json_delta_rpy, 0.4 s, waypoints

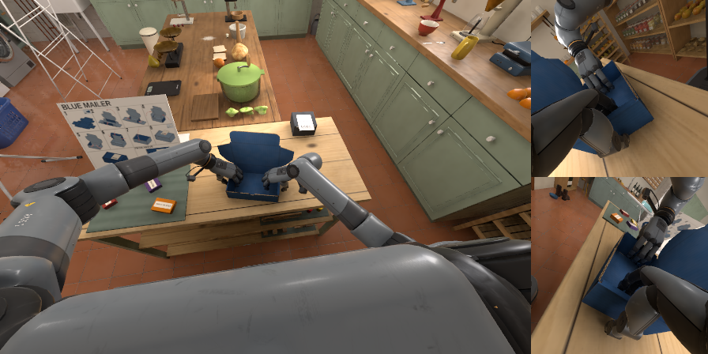R 471 -104 798, 1 1 -100, 34 94 2, 52, tips 17 13 124, 27 80 124, 6 82 124, -16 81 121. L 517 88 808, -1 -4 -100, 19 98 -4, 24, tips 18 -30 122, 26 -70 125, 6 -72 125, -15 -72 121. Head -8 59. Camera 114 -10 1493, 51 -7 -85, -14 -99 0

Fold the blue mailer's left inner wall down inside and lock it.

{"right": {"position": {"x": -0.9, "y": -2.2, "z": -10.1}, "rotation": {"roll": -1.4, "pitch": 1.0, "yaw": -0.1}, "grip": 0.57, "thumb": {"thumb_x": 0.1, "thumb_y": -0.1, "thumb_z": 0.0}, "index": {"index_x": 0.1, "index_y": -2.2, "index_z": -0.3}, "middle": {"middle_x": 0.0, "middle_y": 6.0, "middle_z": 2.0}, "ring": {"ring_x": -0.3, "ring_y": 0.6, "ring_z": 0.4}}, "left": {"position": {"x": 3.0, "y": 6.3, "z": -1.3}, "rotation": {"roll": -2.4, "pitch": 0.4, "yaw": 0.3}, "grip": 0.02, "thumb": {"thumb_x": 0.0, "thumb_y": -7.9, "thumb_z": -1.6}, "index": {"index_x": -1.0, "index_y": 9.4, "index_z": -2.2}, "middle": {"middle_x": 0.0, "middle_y": 5.3, "middle_z": -1.2}, "ring": {"ring_x": 0.1, "ring_y": 3.0, "ring_z": -1.0}}}
